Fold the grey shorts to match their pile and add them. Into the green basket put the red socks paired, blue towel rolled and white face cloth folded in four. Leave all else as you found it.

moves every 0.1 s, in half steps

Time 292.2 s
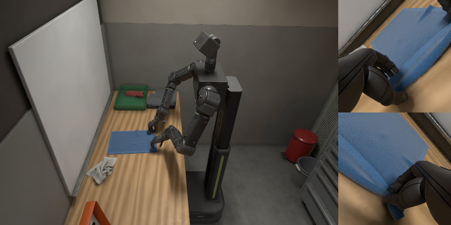C536 R474806601508600497402507481002t515529605i518542606m501544607r489538603l477540591e519714661 L484802557490599503599510494040t513487604i518435606m503435605r490434602l477432592e531734485

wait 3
L502504500
L502508500
L502514498
L502518498
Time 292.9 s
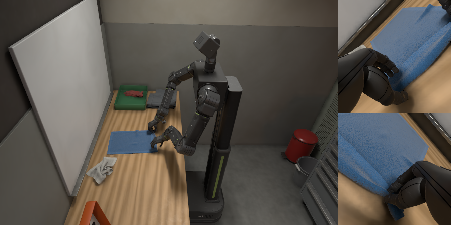C536 R474806601508600497402507481002t515529605i518542606m501544607r489538603l477540591e519714661 L484803557490599503599510494040t513487604i518435606m503435605r490434602l477432592e531735486

L502520498
L502518500500500502500
L502514500
L502512500
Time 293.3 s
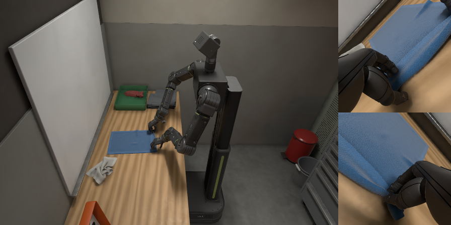C536 R474806601508600497402507481002t515529605i518542606m501544607r489538603l477540591e519714661 L484807557489599503599511494040t513487604i518435606m503435605r490434602l477432592e532736487

hold
hold
hold
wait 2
L502502498
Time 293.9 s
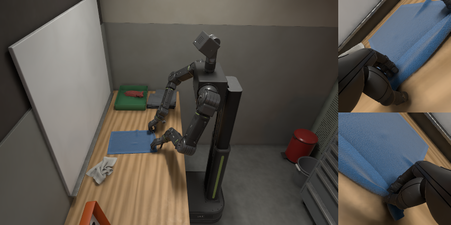C536 R474806601508600497402507481002t515529605i518542606m501544607r489538603l477540591e519714661 L484808557489599503599511494040t513487604i518435606m503435605r490434602l477432592e532736488

hold
L502504498
hold
L502504500
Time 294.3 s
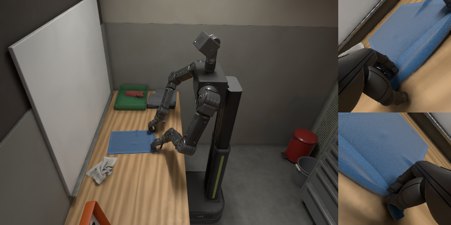C536 R474806601508600497402507481002t515529605i518542606m501544607r489538603l477540591e519714661 L484808557489599503599511494040t513487604i518435606m503435605r490434602l477432592e533736488

Lm500499500
hold
hold
L500502498m501500500
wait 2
Lt500497500i500503500m500502501r500503500l500502500
L498502500t500495500i500506500m500504501r500505500l500505500
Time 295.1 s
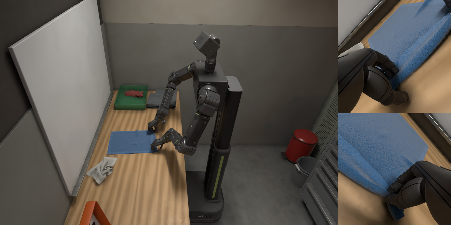C536 R474806601508600497402507481002t515529605i518542606m501544607r489538603l477540591e519714661 L484808557489599503599511494038t513486604i518436606m504435605r490435602l477433592e533736488

L496502500m500505500r500505500
L494502500t500495500i500506500m500505500r500505500l500505500
L494502498t500496500i500506500m500505500r500505500l500505500
L494502498t500496500i500507500m500505500r500505500l500505500
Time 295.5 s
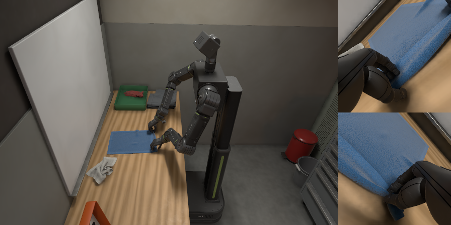C536 R474806601508600497402507481002t515529605i518542606m501544607r489538603l477540591e519714661 L483808557489599503599511494027t513480605i518442606m504441605r490441602l477440592e532736488

L494502498t500496500i500507499m500505500r500505500l500505500
L494502498t500496500i500508499m500505500r500505500l500505500
L494502498t500496500i500507499m500505500r500505500l500505500
L494502498t500496500i500506500m500504500r500505500l500505500
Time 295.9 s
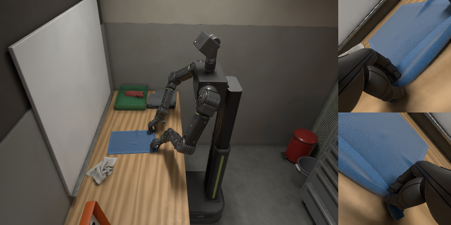C536 R474806601508600497402507481002t515529605i518542606m501544607r489538603l477540591e519714661 L481808557489599503599511494016t513476605i518448605m504447605r490447602l477446592e532736489

L494502498t499495500i500506500m500504501r500505500l500506500
L494502498t499495500i500506500m500504501r500505500l500506500
L494502498t499494499i500507499m500505500r500506500l500506500
L492502498t499493499i500507499m500505500r500506500l501506500
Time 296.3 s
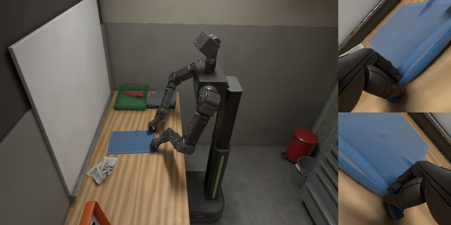C536 R474806601507600497402507481002t515529605i518542606m501544607r489538603l477540591e519714661 L480808557489599503599511494008t514473605i518454606m504452605r490453603l476453592e531735489

L492502498t499493500i500507499m500505500r500506500l501506500
Li500506499m500505500r500506499l500506500
Lt499498499i499506498m500505500r500506499
Lm500506499
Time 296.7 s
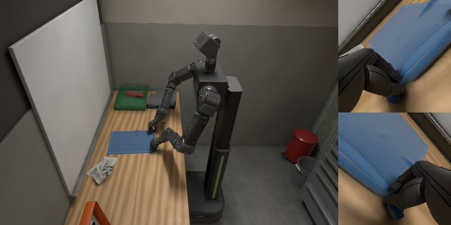C536 R474806601507600497402507481002t515529605i518542606m501544607r489538603l477540591e519714661 L479808557489599503599511494005t513474606i518458605m504456606r490460602l476460592e530735489

Li499503499m500506499
Lt501477493i499509496m500504497
Lt503463484i498516492m500507495
Lt506455474i497522487m501510493
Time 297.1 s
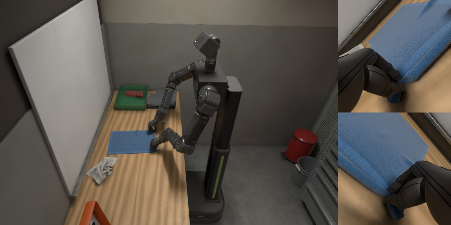C536 R474806601508600497402507481002t515529605i518542606m501544607r489538603l477540591e519714661 L479808557489599503599511494000t514471605i518458606m503459604r490461602l476460592e530735489

L502502498
Li497524487
hold
R504498500 L502500496500500496500
R508498500e496494502 L506496496500500492500t505459474i497525486
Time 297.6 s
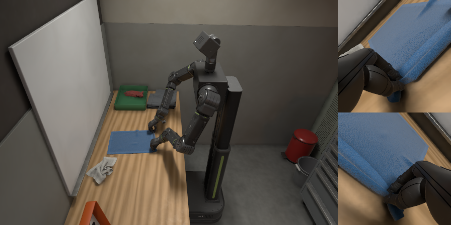C536 R475806601508600497402507481002t515529605i518542606m501544607r489538603l477540591e519714661 L479808557490599503599510494000t513469605i518457606m502460604r490461602l476460592e530735489

R514496501 L508492496501500484500
R518494501502500498500 L510488498501500476500
R518490501502500496500 L508484498501500472500
R514488499500500490500 L504482498501500470500
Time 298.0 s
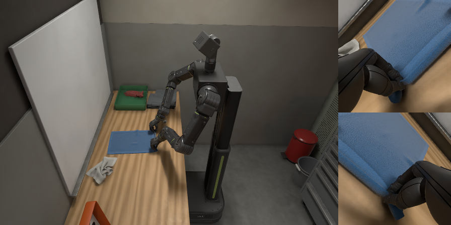C536 R477805601509600497402508481002t515529605i518542606m501544607r489538603l477540591e519713662 L481806557503600504600497494000t513469605i518457606m502460604r490462602l476460592e529734487

R506488498501500484500 L500482498501500468500
R498486500501500476500 L494482498501500468500
R492484500503500472500 L488480498503500468500
R488482500503500470500 L486482497503500468500
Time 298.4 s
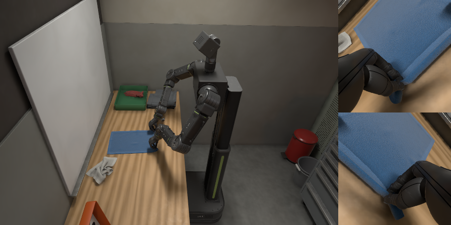C536 R477803601522598498404521482002t515529605i518542606m501544606r489538603l477540591e515709661 L480803557522598505598479494000t513469605i518457606m502461604r490462602l476460592e524731487

R486484497503500468500 L482484497501500468500
R484484497501500468500 L482486497501500468500
R484488499501500468500 L480490497501500468500e461480516
R482490499501500468500 L480492497503500468500e461480518
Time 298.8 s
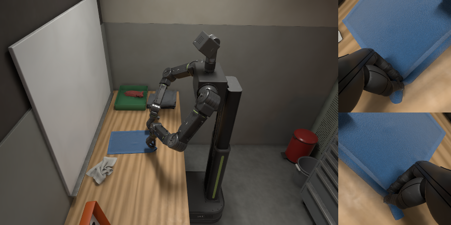C536 R475801601539592499410539482002t515528606i518542605m501543606r489538603l477540591e508705658 L478801556540592506592461494000t513469605i518457606m502461604r490462602l476460592e519728489

R480494499503500468500 L476494497503500470500
R474496497503500468500 L474496497501500470500
R472498497503500468500 L472498497501500470500
R472498497503500468500 L470500497501500468500
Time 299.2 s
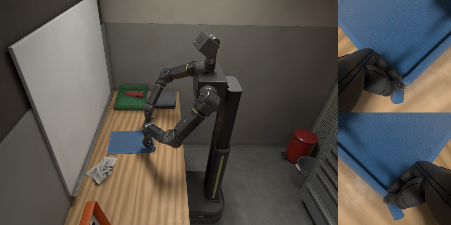C536 R471800601556583501418555483002t515528606i518542605m502543606r489538603l477540591e502703651 L474800556556583507583445494000t513469605i518457606m502461604r490462602l476460592e513726493

R472500499501500470500 L470500497501500470500
R472500497501500474500 L472502497501500474500
R474504499501500478500 L474504497501500478500
R476508497501500482500 L478508497501500482500
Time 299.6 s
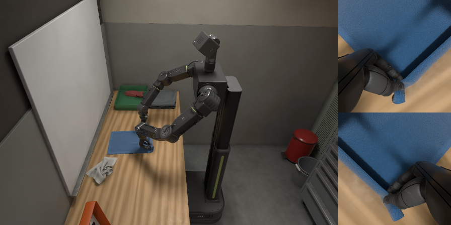C536 R466800600568573501428567483002t515528606i518542605m502543606r489538603l477540591e499705643 L469801556568573508573432493000t513469605i518457606m502461603r490462602l476460592e508723502

R480512499501500486500 L480512497501500486500
R482516497502500488500 L480516497500500490500
R486516499502500490500 L484516497500500492500
R488514498502500492500 L488514498500500492500
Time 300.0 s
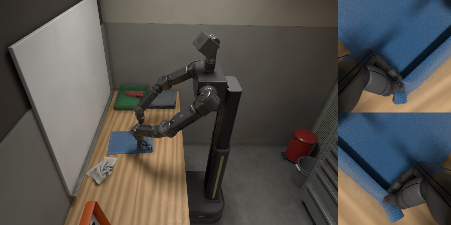C536 R463803600573568502433573484002t515528606i518541605m502543606r489538603l477540591e498709633 L465803556573568508568427493000t513469605i518457606m502461603r490462602l476460592e505721511

R494508500 L494508498m502508496
R498504500500500498500
hold
hold
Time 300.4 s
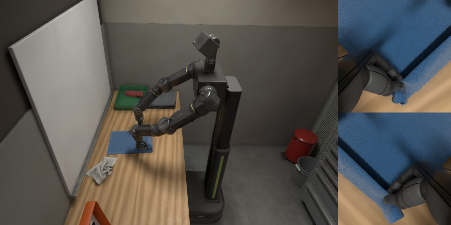C536 R462804600574567501434574484002t515528606i518541605m502543606r489538603l477540591e499711628 L465804556574567508567426493000t514469605i518457606m505460604r490462602l476460592e504720516

hold
hold
Rt504541477i497479489m503489494r500501500l500501501 Lt504463478i497522488m499507496r500499500l500499500
Rt501526489i499491496m502497497r500507500l499506501 Lt502478490i499510495m499499499r499493501l499495500
Rt498506497i500506499m502506499r500512500l501509500 Lt500497498i499495499m499490501r499486502l500489500
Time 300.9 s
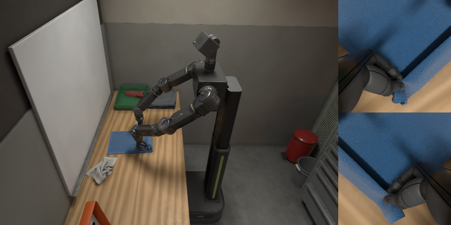C536 R462804600574567501434574484003t515528606i518542606m502545606r489542603l476543592e499711628 L465804556574567508567426493000t514468605i519456606m503458604r489458602l476457592e504720516

Rt498498499i500511501m502509500r500512500l500510500 Lt499505500i499488501m500488502r500490500l500487500
Rt497497499i499513500m502507499r501507499l500507500 Lt498507500i498491499m501489501r501493499
Rt497496499i499509499m502504499r500505500l500506500 Lt499508500m501494500r501496499
Ri500502499 Lt500503500i500500499m500498500r500497500l501498500
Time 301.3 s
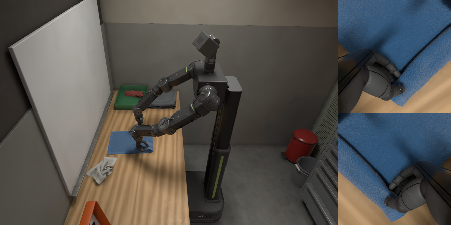C536 R462804600574567501434574484016t512526604i517555605m504554605r489552602l477553592e499711628 L465804556574567508567426493016t512475604i517446605m504446605r490448602l476446592e504720516

Rt500499500i500498500m499500500 Lm500501500
Rt501505499i500498500m499499500r500497500l500498500
Rt502516496i500494498m499496499
Rt503525491i499489496m500494498
hold
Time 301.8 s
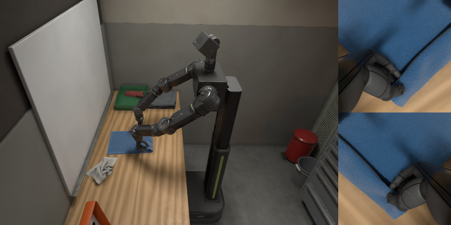C536 R462804600574567501434574484003t514536602i517551604m503552605r489550602l477552592e499711628 L465804556574567508567426493015t513474604i518447605m504448605r489447602l477446592e504720516

Rt501512495i500493498r500499500l500499500
Rt500507497i500495499m500497499r500498500l500498500
Rt500503499i500496499
Rt499501500i500497500m500498500
Rt499499501i500498500r500499500l500499500
Rt499498501i500499500m501499500
Rr500499500l500499500
Rt500499501r500499500l500499500
R504496498t500499500m500499500
R506496498t500499500r500499500 L506496498
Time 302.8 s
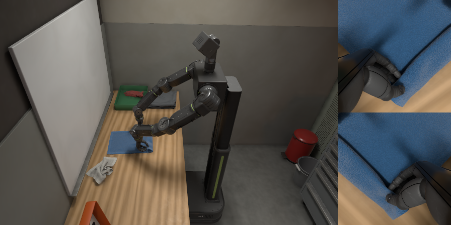C536 R462804600574567501434574484006t513532604i517551605m504552605r489547602l477548592e499711628 L465804556574567508567426493015t513474604i518447605m504448605r489447602l477446592e504720516

Rl500499500
R504496500
Rt500499500
hold
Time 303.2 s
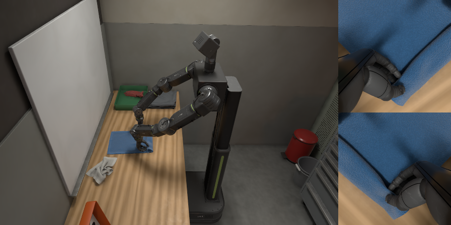C536 R462804600574567501434574484008t513531604i517551605m504551605r489546602l477548592e499711629 L465804556574567508567426493015t513474604i518447605m504448605r489447602l477446592e504720515

hold
R494494500500500504500t499498501i500502501m500501500r500502500l500502500 L494494500502502504500t500506500i500494500m500494500r500494500l500493500
R486488497500500506500t499490501i500509501m500509501r500509501l499511501 L484488501502502506500t500511500i500488500m500488500r500488500l500490500
R480482497500500512500t500481501i500516501m500517501r500519500l499517501 L478480501502500512500t500516500i500484500m500485500r500488500l500485500
R478476497499500516500t500480500i500517500m500517500r500521500l500519500e489476522 L478472501499500516500i500488500m500487500r500489500
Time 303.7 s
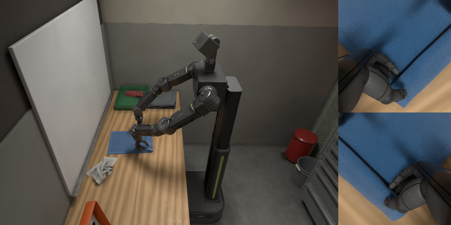C536 R460803600572569501432572483025t512522605i517560606m503560606r489555603l476558593e498710629 L463803556572569508569428492036t513484605i518436605m504437605r489437602l477435592e504720515

R484468499499500524500m500511499r500515499e490462550 L484466499499500524500r500492500
R492462500499500530500r500508499l501509499 L492462498499500530500t500503500m500497500l500497499
R502462500497500534500 L502462498499500534500
R508464500497500536500 L508464498499500534500l500498500
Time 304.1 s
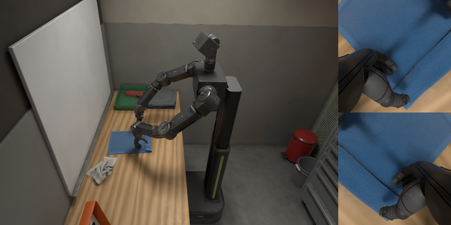C536 R457798600560580501422560483050t512508605i517571606m503570605r489571602l476572592e497703640 L460798556560580507580440492050t513492604i518430605m504429605r489429602l477428592e505720504

R512470498497500536500 L512470498499500534500
R516476499497500534500 L514476501499500534500e514502447
R522482499497500534500 L522482501499500536500
R528484499497500534500 L528484501499500536500
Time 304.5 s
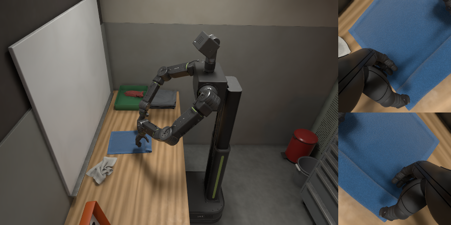C536 R458794600543590500411542482050t512508605i517571606m503571605r489571602l476573592e499698650 L461794556542590506590458493050t513492604i518430605m504429605r489429602l477427592e508721493

R534486501497500536500 L532486501499500536500
R536488499497500536500e534508543 L534490501499500534500
R536492501497500536500 L536494501499500534500
R534496501497500536500 L536498501499500534500
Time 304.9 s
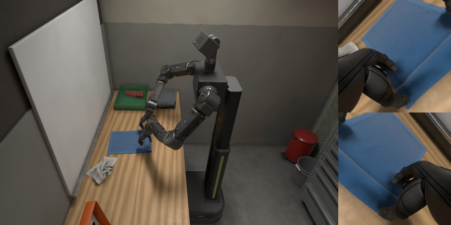C536 R463792600523597498404522482050t512508605i517571606m503571605r489571602l476573592e504698658 L466792556523597505597478494050t513492604i518430605m504429605r489429602l477427592e513724487

R534504503497500536500 L536502497499500536500
R532508505499500536500 L534506495499500536500
R532510507499500534500 L534510493499500534500
R530512509499500530500 L532514493499500530500
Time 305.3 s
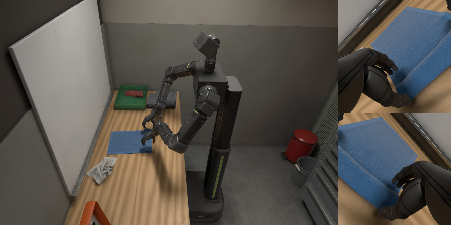C536 R468793601503600497402502482050t512508605i517571606m503571605r489571602l476573592e513705663 L470793556502600504600498494050t513492604i518430605m504429605r489429602l477427592e520728484

R528512507497500526500 L528514495499500524500
R520512507497500520500 L522512495499500518500
R514508503500500512500 L514506497500500512500
hold
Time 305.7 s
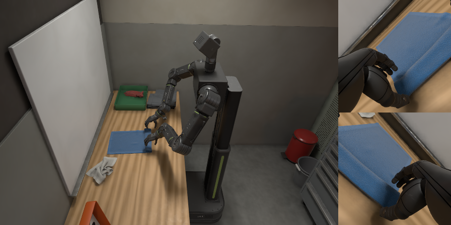C536 R471795602490599496402490482050t512508605i517571606m503571605r489571602l476573592e519709665 L474795555490599503599510494050t513492604i518430605m504429605r489429602l477427592e525730483

hold
hold
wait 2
R502498500
L500500500
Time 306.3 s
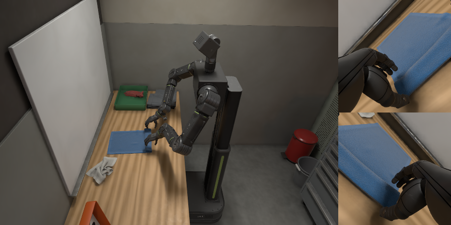C536 R471795602490599496402489482050t512508605i517571606m503571605r489571602l476573592e520709665 L474795555489599503599511494050t513492604i518430605m504429605r489429602l477427592e525730483

Le492498502
Re494496500
hold
L502500498
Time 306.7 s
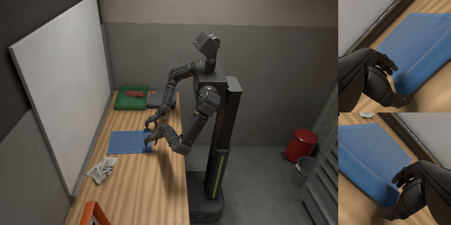C536 R471795602490599496402489482050t512508605i517571606m503571605r489571602l476573592e519709665 L474795555489599503599511494050t513492604i518430605m504429605r489429602l477427592e524730483

hold
hold
R504498498
R506498498 L506498498 B502500500
R510498498 L510498498 B504499500
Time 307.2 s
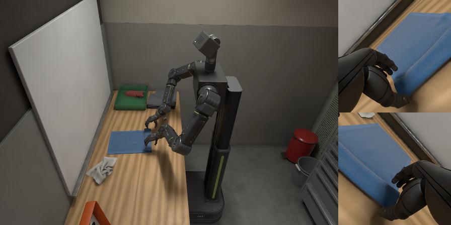C536 R471795602490599496402489482050t512508605i517571606m503571605r489571602l476573592e519709665 L474795555489599503599511494050t513492604i518430605m504429605r489429602l477427592e524730483

R514500499 L514500497 B506499500
R518500497 L518500497 B507498501
R522500497 L522500497 B509498501
R528498495 L528498497 B511498501
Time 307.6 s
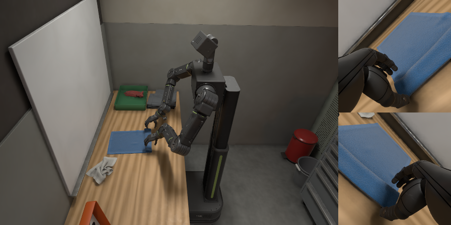C536 R471795602490599496402489481050t512508605i517571606m503571605r489571602l476573592e517710667 L473795555489599503599511494050t513492604i518430605m504429605r489429602l477427592e523731483

R532500495 L530498497 B513498500
R534500493 L532500493 B514497501
R536500493 L536500493 B515497501
R538498494 L538500494 B515497501
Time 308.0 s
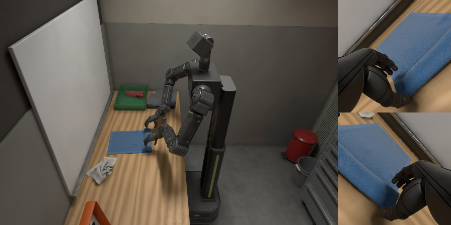C536 R470795602490599496402489481050t512508605i517571606m503571605r489571602l476573592e513711668 L473795555489599503599511494050t513492604i518430605m504429605r489429602l477427592e520731482

R540498494500502500500e510504502 L540498494e512500488 B516497501
R542498494e508504502 L542500494 B517497501
R542500494 L542500494500502500500 B517497501
R540500494 L540500494 B516497501
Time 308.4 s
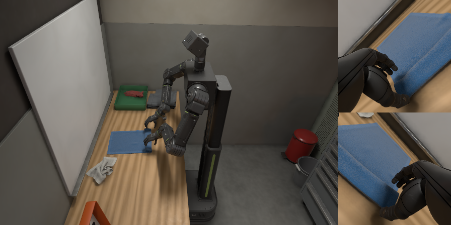C536 R470795602490599496402489482050t512508605i517571606m503571605r489571602l476573592e508712670 L473795555489599503599511494050t513492604i518430605m504429605r489429602l477427592e516732481

R540500494 L538498494 B516497501
R542498494 L540498494 B516497501
R540498494 L538500494 B515497501
R534498493 L534500493 B513497501
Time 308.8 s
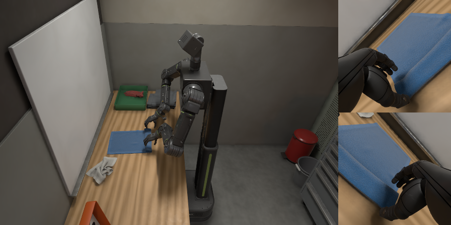C536 R470795602490599496402489482050t512508605i517571606m503571605r489571602l476573592e504713672 L473795555489599503599511494050t513492604i518430605m504429605r489429602l477427592e513732480

R532500495 L530500495 B512498501
R528500495 L528500495 B510498500
R526500495 L524498497 B509498500
R522498495 L520500497 B507498500
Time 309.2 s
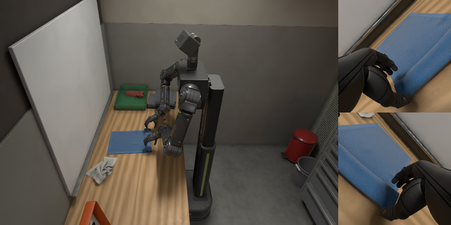C536 R470795602490599496402489481050t512508605i517571606m503571605r489571602l476573592e501714673 L473795555489599503599511494050t513492604i518430605m504429605r489429602l477427592e512732480

R516498499 L516500497 B506499501
R510500498 L510500498
R506500498
L504498498
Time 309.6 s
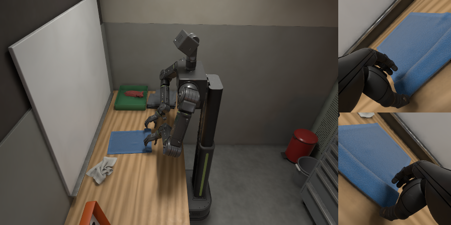C536 R470795602490599496402489481050t512508605i517571606m503571605r489571602l476573592e500715673 L473795555489599503599511494050t513492604i518430605m504429605r489429602l477427592e511733480

hold
hold
hold
hold
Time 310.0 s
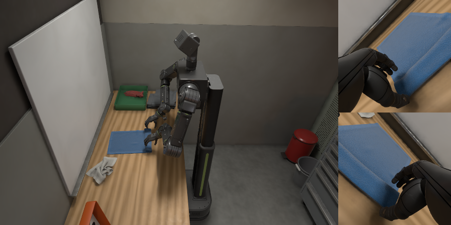C536 R471795602490599496402489481050t512508605i517571606m503571605r489571602l476573592e500715673 L473795555489599503599511494050t513492604i518430605m504429605r489429602l477427592e512733480

R496508496t500505500i500496500m500495500r500495500l500496500 L500508502t500495500i500505500m500505500r500505500l500504500
R492516492 L500516504t501489499i500506500m500503500l500505500
R488530490i500496500l500496500 L498530508t500498500i500502500r500502500l500501500
R484538489t500505500 L494538508t500494500i500504500m500503500r500501500l500501500
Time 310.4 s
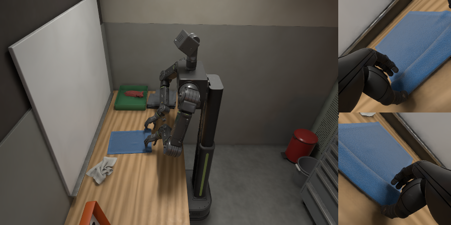C536 R469799601490599496402489481041t513512605i517567606m503566605r489567602l477568592e500716671 L473799556489599503599511494040t513486604i518434605m504433605r489433602l477430592e512733481

R486542491t501514498i500493499m500496499 L494542506t499502500i500500501m500502500r500501500l500501500
R488540494t500500499i500499500m500499500 L494542502i500500501
R492534496t500496500m500501500 L496534500i500499500
R496526498 L496526498t500501500
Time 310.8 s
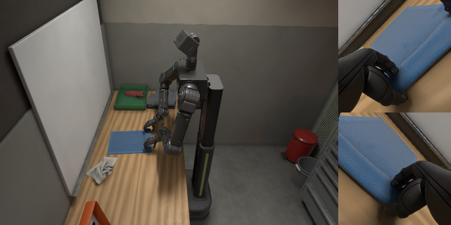C536 R467805600490599496402489481038t513515604i517565606m503565605r489566602l477568592e499720668 L471805556489599503599511494040t512487604i518435606m504435605r489434602l477432592e512735484

R500516500 L498516500
hold
L502502500
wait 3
Ri500500499 Li500499500
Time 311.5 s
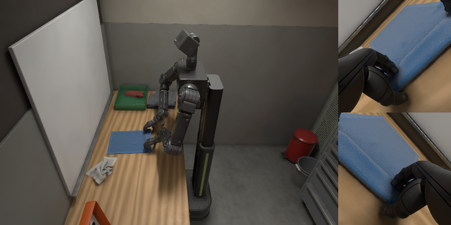C536 R467807600490599496402489481040t513513604i517565605m503566605r489566602l477568592e500721667 L471807556489599503599511494040t512487604i518435605m504435605r489434602l477432592e512735485

R500500500 Lm499499500
hold
hold
R500500500
Ri500500501m500500501
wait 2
Lm501500500
R502502498 L500502500
hold
